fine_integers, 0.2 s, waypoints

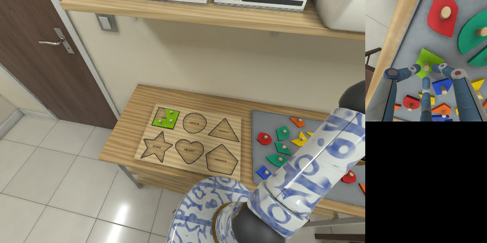R 341 -352 813, 0 0 -100, 100 2 0, 27, tips 0 -21 147, 18 11 147, -19 11 147. Base. Camera 11 165 1527, 56 11 -82, 20 -98 0
34058,-35198,81295,-21964,-22402,8,2687,0,-2125,14661,1840,1081,14684,-1867,1107,14661,0,0,0

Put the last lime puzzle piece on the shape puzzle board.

34049,-35191,79708,-21958,-22402,11,2179,0,-1875,14611,1490,881,14584,-1567,907,14561,-1,-2,-1
